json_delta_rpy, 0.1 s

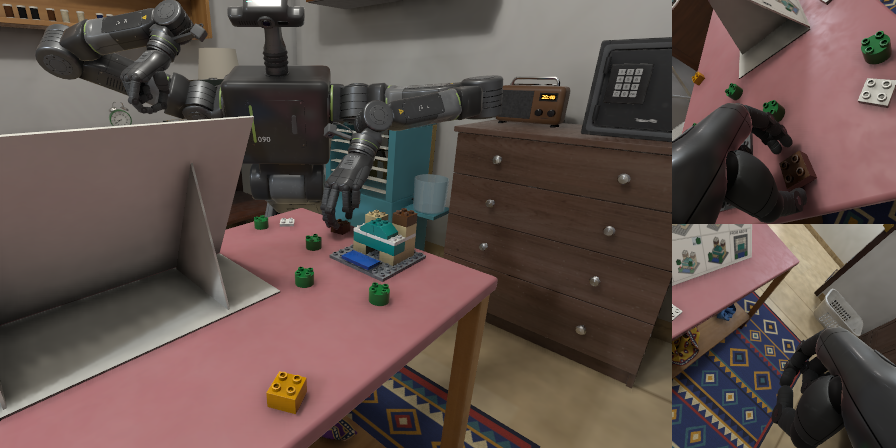R 357 -240 233, 0 0 -100, 87 -50 0, 0, tips 17 40 104, 20 54 107, 6 45 61, -10 43 55, -22 42 50. L 449 184 32, 0 1 -100, -85 53 0, 47, tips 15 -16 124, 23 -78 126, 6 -78 125, -10 -40 66, -21 -39 60. Base. Camera 1223 198 317, -93 -3 -36, -3 100 0

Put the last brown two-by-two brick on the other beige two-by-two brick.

{"right": {"thumb": {"thumb_x": 0.9, "thumb_y": 5.9, "thumb_z": -2.2}, "index": {"index_x": 1.2, "index_y": -5.6, "index_z": -2.0}, "middle": {"middle_x": 0.0, "middle_y": -0.6, "middle_z": 1.7}, "ring": {"ring_x": -0.2, "ring_y": -1.0, "ring_z": 1.7}, "little": {"little_x": 0.1, "little_y": 0.1, "little_z": 1.8}}, "left": {"position": {"x": 0.6, "y": 0.5, "z": -2.5}}}
